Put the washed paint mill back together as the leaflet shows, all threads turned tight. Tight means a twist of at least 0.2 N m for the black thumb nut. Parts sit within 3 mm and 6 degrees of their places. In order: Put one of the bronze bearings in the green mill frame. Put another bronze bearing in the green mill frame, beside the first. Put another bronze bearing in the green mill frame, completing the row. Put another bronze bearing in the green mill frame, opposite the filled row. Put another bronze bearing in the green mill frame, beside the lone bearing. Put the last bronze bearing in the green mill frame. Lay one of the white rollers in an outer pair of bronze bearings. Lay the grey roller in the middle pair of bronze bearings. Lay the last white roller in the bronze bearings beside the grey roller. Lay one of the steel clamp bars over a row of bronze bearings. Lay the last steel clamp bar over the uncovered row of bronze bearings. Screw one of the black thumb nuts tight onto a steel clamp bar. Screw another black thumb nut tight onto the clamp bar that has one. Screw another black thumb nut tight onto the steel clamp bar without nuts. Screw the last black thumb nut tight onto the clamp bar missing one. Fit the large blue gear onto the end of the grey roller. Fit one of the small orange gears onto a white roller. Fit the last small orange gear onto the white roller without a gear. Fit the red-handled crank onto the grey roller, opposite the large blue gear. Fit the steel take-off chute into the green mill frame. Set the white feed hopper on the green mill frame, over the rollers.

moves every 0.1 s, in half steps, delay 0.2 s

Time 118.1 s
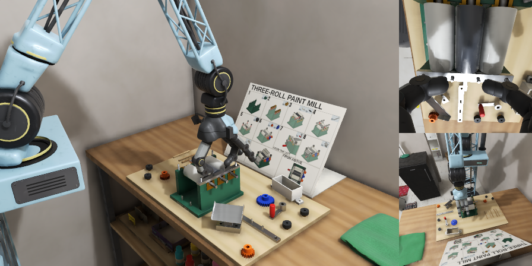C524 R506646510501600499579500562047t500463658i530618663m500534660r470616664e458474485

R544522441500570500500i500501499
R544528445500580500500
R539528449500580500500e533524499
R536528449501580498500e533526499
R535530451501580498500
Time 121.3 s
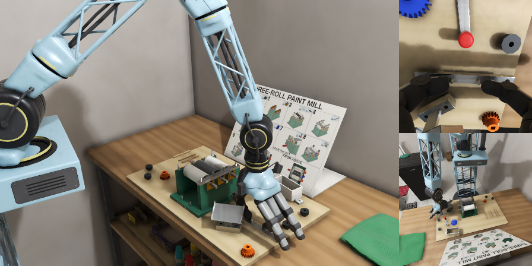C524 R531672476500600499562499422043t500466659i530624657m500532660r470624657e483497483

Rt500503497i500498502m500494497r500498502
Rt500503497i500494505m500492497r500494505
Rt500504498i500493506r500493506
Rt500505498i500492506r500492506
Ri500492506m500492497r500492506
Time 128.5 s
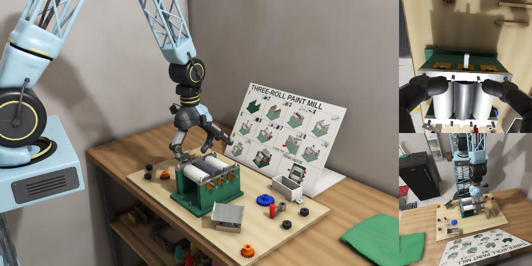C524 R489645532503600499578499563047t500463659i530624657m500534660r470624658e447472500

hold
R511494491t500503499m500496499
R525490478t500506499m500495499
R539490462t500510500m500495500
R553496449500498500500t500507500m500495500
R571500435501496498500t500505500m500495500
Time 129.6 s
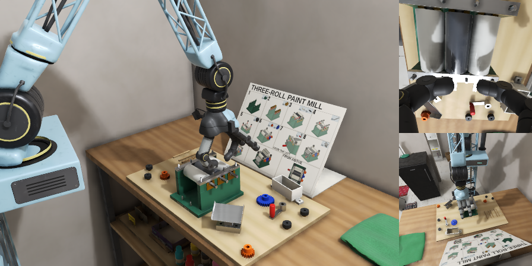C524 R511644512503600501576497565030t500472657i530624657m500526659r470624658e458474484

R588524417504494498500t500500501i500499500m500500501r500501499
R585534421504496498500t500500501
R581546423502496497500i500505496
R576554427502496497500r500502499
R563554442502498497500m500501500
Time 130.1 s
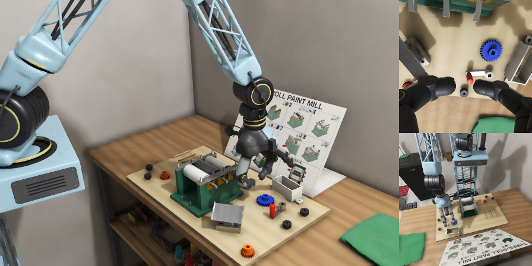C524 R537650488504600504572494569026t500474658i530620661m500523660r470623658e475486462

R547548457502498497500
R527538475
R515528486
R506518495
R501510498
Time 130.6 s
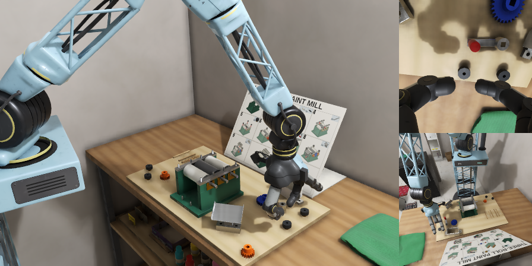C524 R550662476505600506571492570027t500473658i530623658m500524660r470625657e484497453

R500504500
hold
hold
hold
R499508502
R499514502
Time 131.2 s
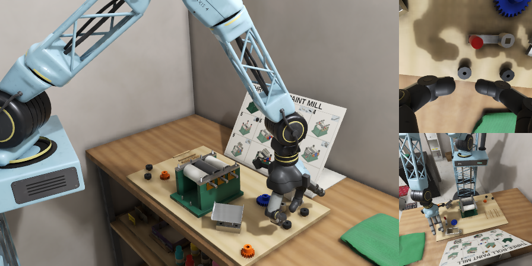C524 R551665475506600506571492570027t500473658i530623658m500524660r470625657e486499453

R499522502
R499524502
R499522502
R500516500
R500512497
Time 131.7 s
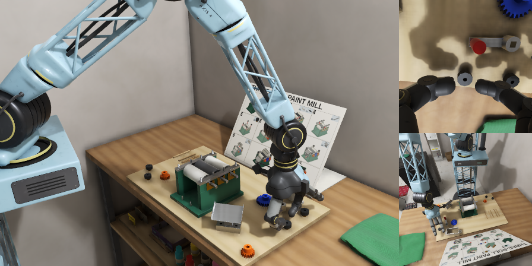C524 R551670475506600506570492570027t500473658i530623658m500524660r470625657e489503454

hold
R500502500
hold
hold
hold
Rt500504500i500501499m500497500
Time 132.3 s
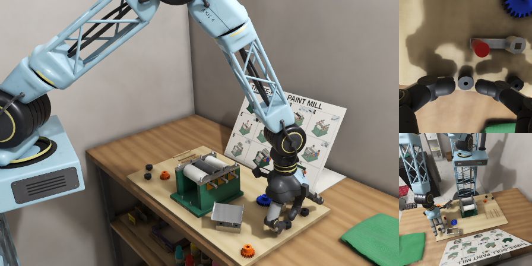C524 R551672475506600506571492570027t500473658i530623658m500524660r470625657e489504454

Rt500508500m500493500
Rt500511500m500490500
Rt500501499m500498499
Rt500502498i500499500m500495497r500497502
Rt500504496i500496504m500490494r500493506
Rt500506496i500493506m500489494r500493506
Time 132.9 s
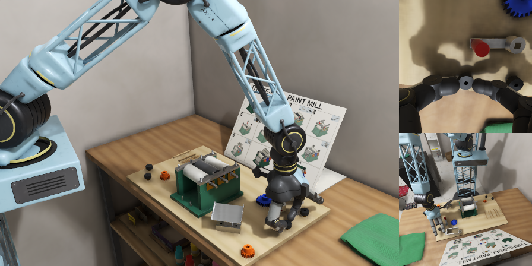C524 R551672475506600506571492570017t500479659i530622659m500520661r470625657e489504454

Rt500507497i500493506m500488495r500492506
R500496500i500493505r500492506
R500486500i500494504r500492506
R498468503t500507496i500497502r500492505
R492446511m500489494r500492505
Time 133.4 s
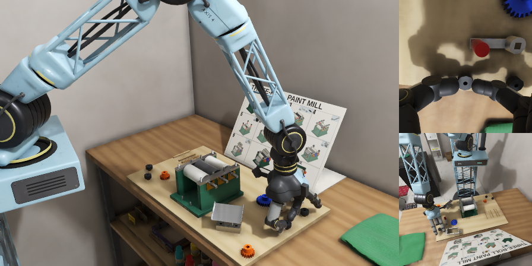C524 R551671475506600506571492570017t500479658i530610669m500519660r470613666e489503454

R483424525500496500500
R471410541500490500500i500502498r500493504
R462408557500478500500
R453418567499460502500
R447436578499444502500r500497501
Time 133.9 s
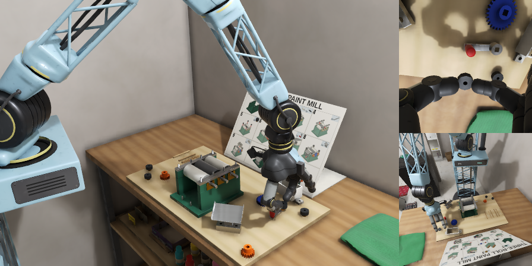C524 R548656480506600506568491573017t500479658i530605672m500519660r470604672e480492456

R441454588500438503500
R437470593500436503500r500497501
R435482596500436503500r500496501
R441490591500444503500
R451496573499458502500
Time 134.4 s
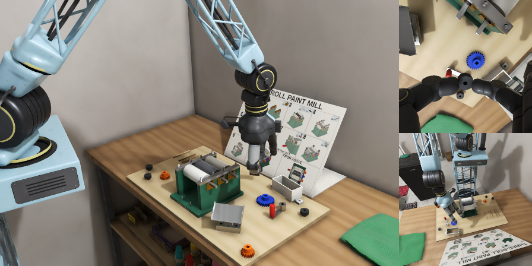C524 R533640502503600508525492596017t500479658i530602674m500519660r470598675e468480459

R465502553500472500500
R476508534502484501500
R486510520502492501500
R495510507502496501500
R499506502
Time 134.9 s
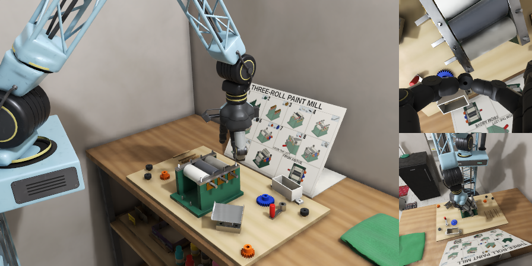C524 R521639519499600508489492599017t500479658i530602674m500519660r470594676e468480465

hold
hold
R499504502497500500500
R500506503496500502500
R500506503496500502500
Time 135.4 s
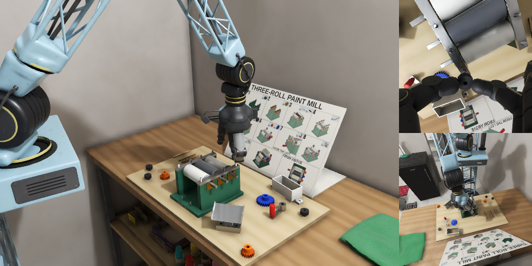C524 R520640520498600508488492599017t500479658i530602674m500519660r470594676e469481465

R500504500
R500504500
R500504500
R500504500
R500504500
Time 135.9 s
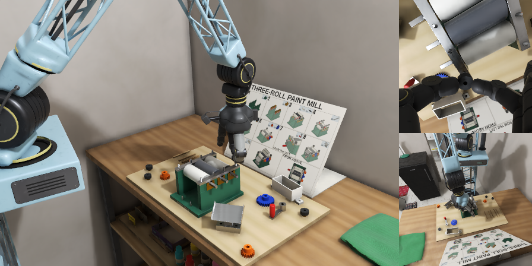C524 R520642521497600506488494599017t500479658i530602674m500519660r470594676e470482467

R500504500
R500504500
hold
hold
R500500500
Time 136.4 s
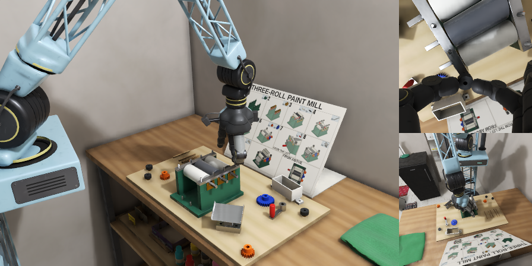C524 R520643521497600506488494599017t500479658i530602674m500519660r470594676e471483467

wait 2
R500502500
R500504500
R500506500
R500504500500502500500
R500502500500516500500
R500502500500534500500
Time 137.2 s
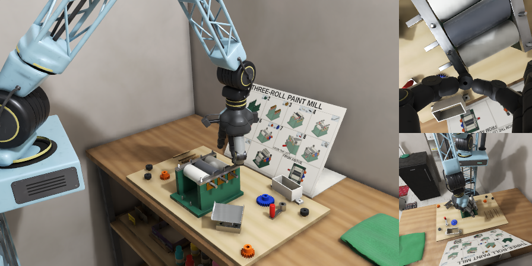C524 R520644521497600506488494599016t500479658i530602674m500519660r470594676e472483468

R500502500498562499500t500507497m500488493
R499502502498588499500
R499502502497600500500
R499500502497602500500
R499500502497602500500
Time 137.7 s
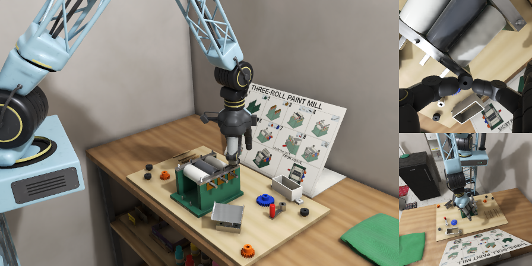C524 R520644521501600505541495591017t500479658i530602674m500519660r470594676e466480479

R500500500499604502500
R500500500499604502500
R500500500499604502500
R500500500499604502500e481502555
R500500500499604502500
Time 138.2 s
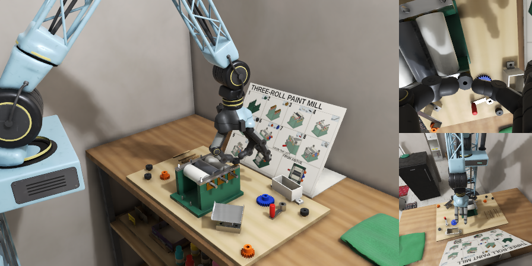C524 R520644521502600502597497526017t500479658i530602674m500519660r470594676e461478492

R500502500499606502500
R500502500500608500500
R500500500500608500500
R500500500500608500500
R500502500500608500500
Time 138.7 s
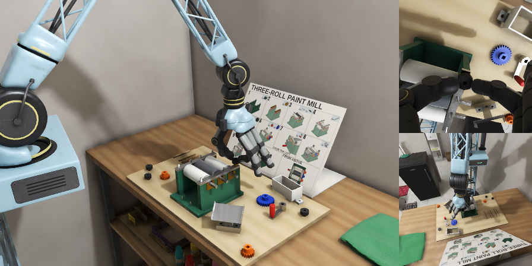C524 R520644520501600499573499431017t500478658i530602674m500519660r470594676e456480507

R498502499500608500500e486512541
R498500499502600501500
R498500499502578501500
R500500500500554500500
R500500500498528499500
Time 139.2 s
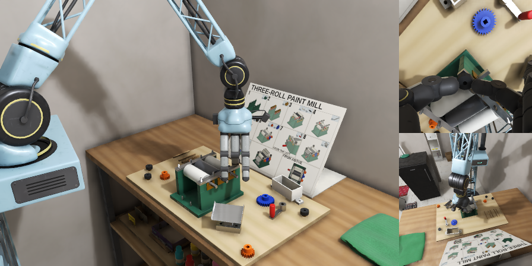C524 R520644520499600500480500402016t500478659i530602674m500518660r470594676e451482518

hold
hold
Rt500507496i500506497m500490495
Rt500503498i500503499m500495498
Rt500499500i500499500m500500501
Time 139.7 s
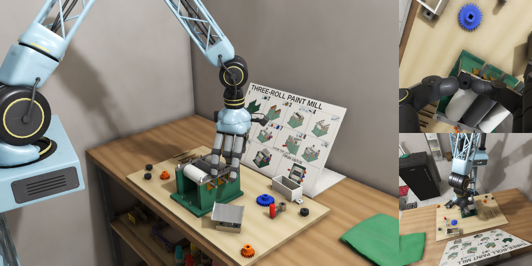C524 R520644520500600499456499410016t500478659i530602674m500519660r470594676e450483522

Ri500497502m500501500
Rt500499500
Rt500498500m500502500
Rt500496500i500510494m500504500r500513494
Ri500512492m500504500r500520489
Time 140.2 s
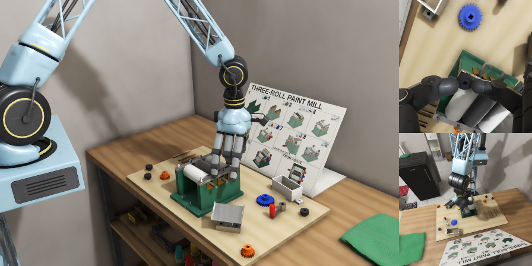C524 R520644520500600499456499410018t500478658i530600675m500519660r470594676e450483522

Ri500517488
Ri500511491r500515489
Rr500511492
R500500500500490500500i500505496r500509494
R499500502500474500500i500507495r500506496
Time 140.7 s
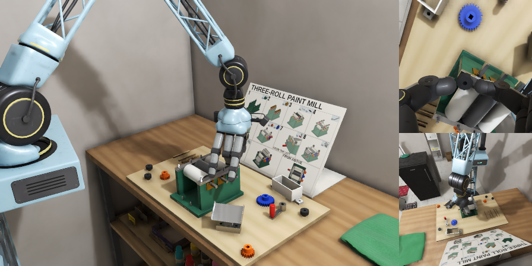C524 R520644520500600499456499410025t500474658i530615665m500523660r470614665e450483522

R499500502500442500500i500506495
R500500500499412502500i500505495r500501499
R500500500497396500500i500506495
R500500500497390500500
R498500499498390499500
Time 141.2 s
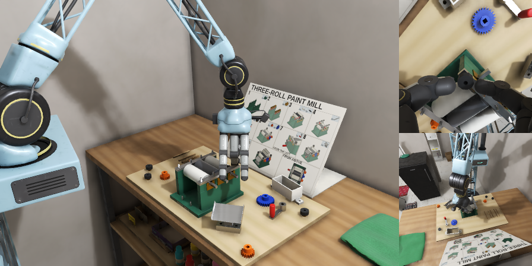C524 R520644520500600498507498400026t500474658i530620661m500523660r470624657e453481515

R500500500498392499500t500500499
R500498500498392499500
R498500499498392499500
R500500497500394497500
R500500497501396498500
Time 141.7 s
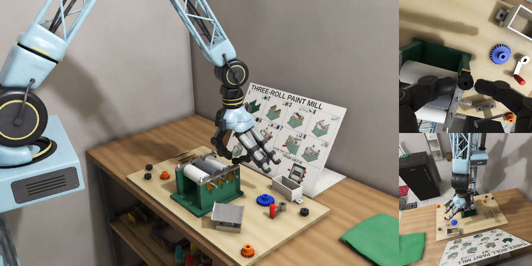C524 R520644521503600498590496456026t500474658i530624657m500523660r470625657e457479502

R500498500501396498500
R501500498500396500500
R501500498500396500500
R501500498502398501500
R500500497500398503500
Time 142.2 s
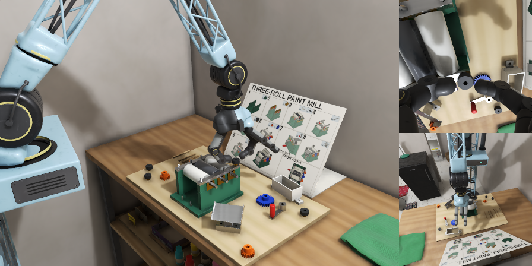C524 R520644520505600501590495544026t500474658i530624657m500523660r470625657e462478490

R501500498499398502500
R502502501500400500500
R500500500502402501500
R501500498502402501500
R501502498502402501500
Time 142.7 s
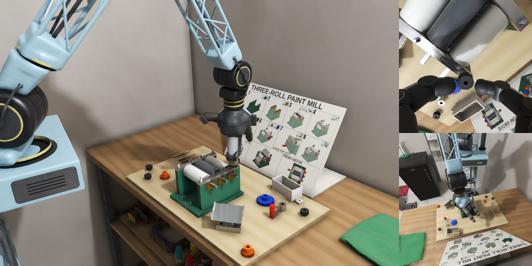C524 R520645521501600504513496599026t500474658i530624657m500523660r470625657e469481473

R500502500500402500500
R500500500500402500500e528532446
R502500501500402500500
R503500500500402500500
R499500502500400500500
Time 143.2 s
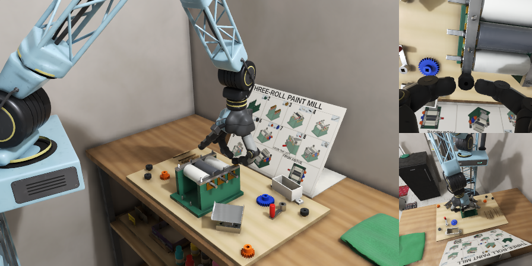C524 R520645520496600503421495561026t500474658i530624657m500523660r470625657e478490455

R499500502500400500500
R500502500500408500500
R500502500499426502500
R500500500500446500500
R499500502500472500500
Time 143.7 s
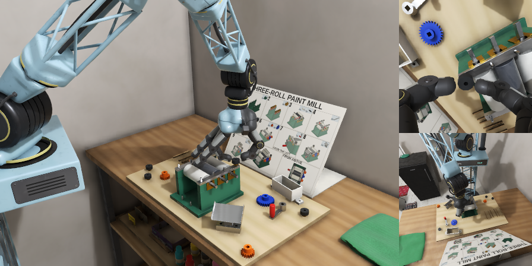C524 R520645520495600499403495475026t500474658i530624657m500523660r470625657e483497446

hold
hold
hold
Rt500502502i500501499m500498501r500501499
hold
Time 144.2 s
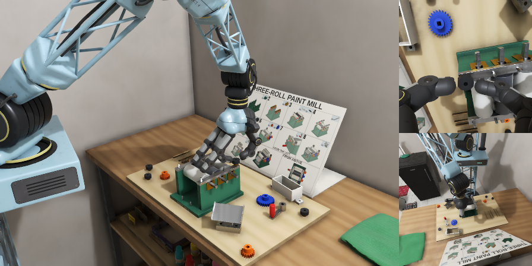C524 R520645520495600498410494458026t500474658i530624657m500523660r470625657e484499445

Rt500502502
Rt500502502m500498501r500501499
Rt500502502
Rt500502502m500498501
Rt500502502
Rt500502502
Rt500502502m500498501
Rt500502502
Rt500503502
Rt500504501m500498501
R498504499500502500500t500505499
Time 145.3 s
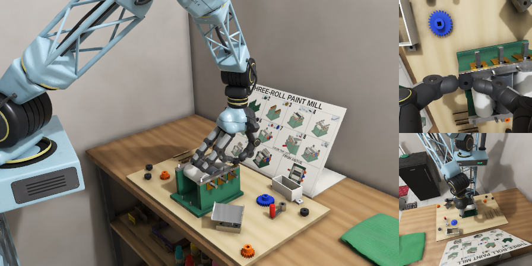C524 R520644521495600498410494458019t500478664i530624658m500521663r470626656e484498445

R498504499500516500500
R498504499500534500500
R498504499500562500500e491486516
R497506498500588500500t500500499
R498506499500598500500
R497504500500600500500t500499500
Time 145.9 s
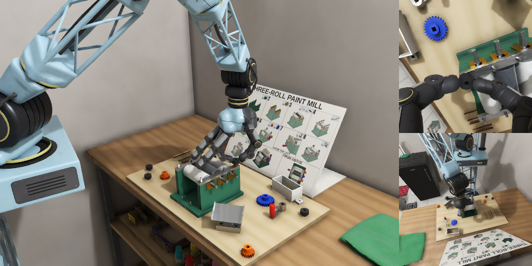C524 R520644521495600499402495483018t500480664i530624658m500521664r470626656e482496447

R497504500500600500500t500500499
R500504500500600500500t500502499
R500504500500600500500t500504499
R500504500500600500500
R500504500500600500500
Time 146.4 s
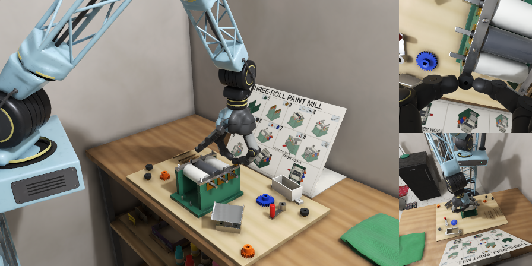C524 R520644520496600503428495569019t500478663i530624658m500521664r470626656e476488458

R499502502500602500500t500502500
R499504502500604500500t500503499
R500504500500604500500t500504499
R502504501500604500500t500505498
R502504501500604500500t500505498
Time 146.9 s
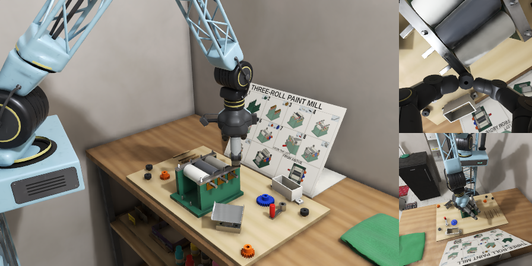C524 R520644520501600505515495599019t500479663i530624658m500521664r470626656e469481473

R502504501500604500500
R502504501498604499500
R502504501497604500500
R502504501500604500500
R503504500500604500500
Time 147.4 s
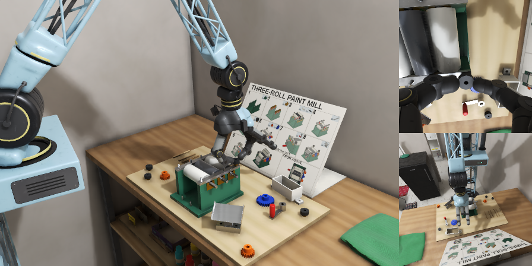C524 R520644520504600502591495542018t500479663i530624658m500521664r470626656e462478489

R503504500500606500500e480508559
R502504501497606500500
R501504498497608500500
R501504498500610500500
R501504498500610500500
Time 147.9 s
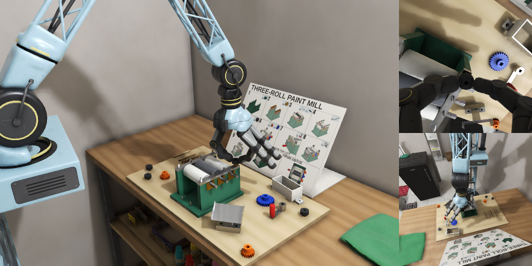C524 R520644521504600497585495447018t500479663i530624658m500521664r470626656e455479506

R501504498499610502500
R501504498497608500500
R500504497498608499500
R500504497500606500500e490520542
R500504497500604500500
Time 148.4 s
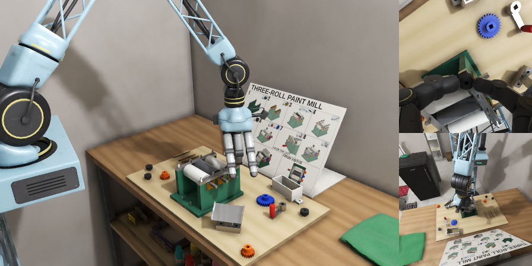C524 R520644521499600495498495400018t500479663i530624658m500521664r470626656e450484521

R500504497500604500500
R497504498500604500500
R497504498499604502500
R497506498499602502500
R498504499500586500500
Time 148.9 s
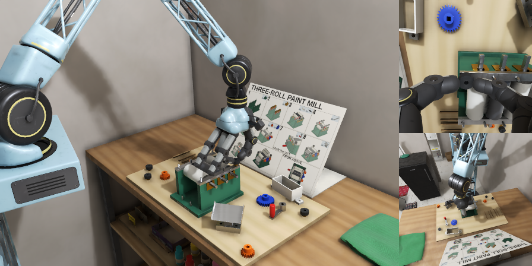C524 R520644521496600498415495447018t500479663i530624658m500521664r470626656e447489533

R496504499500566500500e490522532
R497504500500536500500
R497504500500512500500
hold
hold
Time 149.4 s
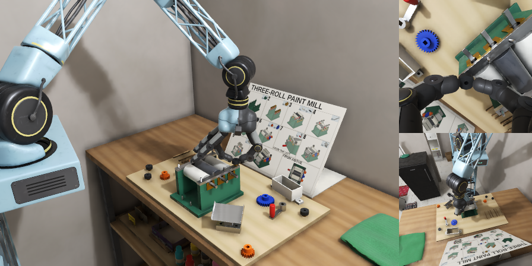C524 R521644520495600501401495514018t500479663i530624658m500521664r470626656e444494541

Rt500500501m500498500e495510514
Rt500500501i500501500m500499500
Rt500500499m500501500e492516521
R497504500500498500500t500500499
R499504502500484500500t500499499i500500501m500502500
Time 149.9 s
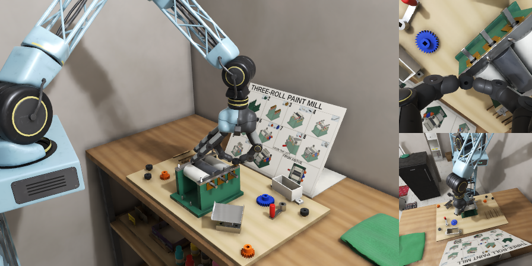C524 R520644520495600501401495514019t500478664i530624658m500521664r470626656e443495543

R497504500499466502500t500499500i500501500e502498497
R497502500499438502500t500497500i500499501m500503500
R499502502500414500500t500494499i500500501m500505499
R500500500500402500500t500494497i500501499m500503497r500499501
R500500500500398500500t500497496m500500497
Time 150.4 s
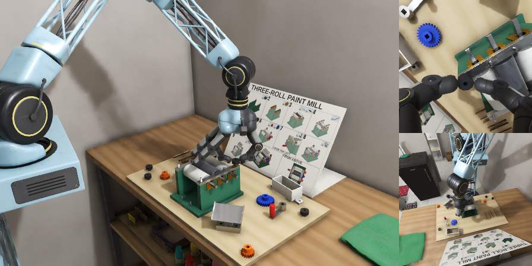C524 R520645521494600499401494488024t500476663i530624658m500523664r470626656e443496543

R499500502500398500500t500501496m500498497
R500498500500398500500i500503497
R500498500500398500500t500502499
R499500502500398500500m500499500
R499500502502398501500m500499500
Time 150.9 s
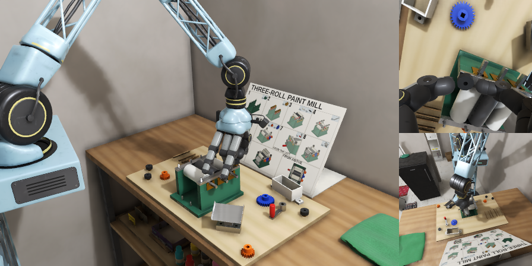C524 R520645521498600495463494407028t500473658i530622659m500525660r470625656e447487530

R498498499502398501500i500504496
R500498497500398500500
R498500499500398500500
R500500500500398500500
R501500498502400501500
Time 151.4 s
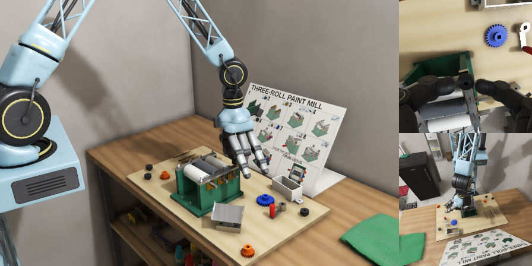C524 R520645521502600495557494418026t500474658i530622659m500524660r470625657e452481516

R500498500502400501500
R498498499502398501500
R498500499502398501500
R501500498502398501500
R501500498502398501500
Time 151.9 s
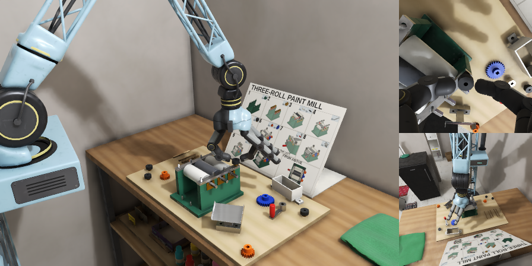C524 R520645521504600499600495491026t500474658i530622659m500524660r470625657e456479503

R501498498502398501500
R501500498500398500500
R501500498500400500500
R500500500502400501500
R501500498502398501500
